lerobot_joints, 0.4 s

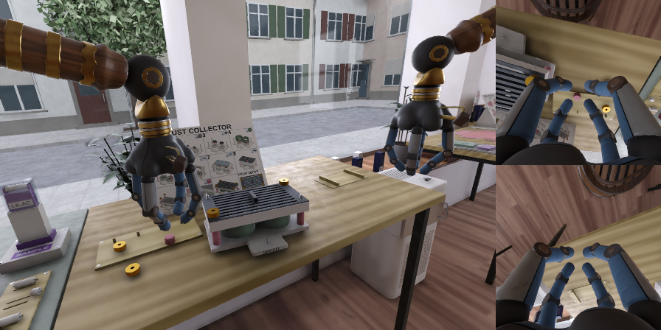R joints 102 94 -128 138 62 -62 22, 313 -476 147, 0 0 -100, 94 33 0, 30, tips 0 -25 178, 25 0 179, 0 25 178, -25 0 179. L joints 47 79 -117 124 65 -74 44, 495 144 123, 0 0 -100, -78 63 0, 40, tips 0 30 179, 30 0 179, 0 -30 179, -30 0 179. Torso joints 476. Base. Camera 8 219 378, 83 -47 -31, -51 -86 -6
{"right_j1.pos": 101.8, "right_j2.pos": 94.0, "right_j3.pos": -128.3, "right_j4.pos": 138.1, "right_j5.pos": 62.0, "right_j6.pos": -62.2, "right_j7.pos": 22.5, "right_grip.pos": 16, "right_thumb_x.pos": 0.0, "right_thumb_y.pos": -25.2, "right_thumb_z.pos": 178.5, "right_index_x.pos": 25.0, "right_index_y.pos": 0.3, "right_index_z.pos": 178.8, "right_middle_x.pos": 0.3, "right_middle_y.pos": 24.7, "right_middle_z.pos": 178.4, "right_ring_x.pos": -25.0, "right_ring_y.pos": -0.4, "right_ring_z.pos": 178.6, "left_j1.pos": 46.6, "left_j2.pos": 79.4, "left_j3.pos": -116.9, "left_j4.pos": 123.7, "left_j5.pos": 65.2, "left_j6.pos": -74.2, "left_j7.pos": 44.3, "left_grip.pos": 20, "left_thumb_x.pos": 0.0, "left_thumb_y.pos": 29.6, "left_thumb_z.pos": 179.2, "left_index_x.pos": 29.9, "left_index_y.pos": -0.1, "left_index_z.pos": 178.9, "left_middle_x.pos": 0.1, "left_middle_y.pos": -30.0, "left_middle_z.pos": 178.7, "left_ring_x.pos": -29.9, "left_ring_y.pos": 0.2, "left_ring_z.pos": 178.8, "t1.pos": 476.3, "forward.pos": 0.0, "left.pos": 0.0, "turn_left.pos": 0.0}

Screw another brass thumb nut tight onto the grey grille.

{"right_j1.pos": 101.8, "right_j2.pos": 94.1, "right_j3.pos": -128.3, "right_j4.pos": 138.0, "right_j5.pos": 62.1, "right_j6.pos": -62.1, "right_j7.pos": 22.4, "right_grip.pos": 16, "right_thumb_x.pos": 0.0, "right_thumb_y.pos": -25.3, "right_thumb_z.pos": 178.5, "right_index_x.pos": 25.4, "right_index_y.pos": 0.2, "right_index_z.pos": 179.0, "right_middle_x.pos": 0.8, "right_middle_y.pos": 24.4, "right_middle_z.pos": 178.4, "right_ring_x.pos": -25.3, "right_ring_y.pos": -0.3, "right_ring_z.pos": 178.8, "left_j1.pos": 55.4, "left_j2.pos": 78.4, "left_j3.pos": -121.7, "left_j4.pos": 119.6, "left_j5.pos": 62.0, "left_j6.pos": -69.7, "left_j7.pos": 42.6, "left_grip.pos": 20, "left_thumb_x.pos": 0.0, "left_thumb_y.pos": 29.6, "left_thumb_z.pos": 179.2, "left_index_x.pos": 29.7, "left_index_y.pos": 0.0, "left_index_z.pos": 179.0, "left_middle_x.pos": 0.2, "left_middle_y.pos": -30.2, "left_middle_z.pos": 178.6, "left_ring_x.pos": -30.1, "left_ring_y.pos": 0.0, "left_ring_z.pos": 178.9, "t1.pos": 476.4, "forward.pos": 0.0, "left.pos": 0.0, "turn_left.pos": 0.0}
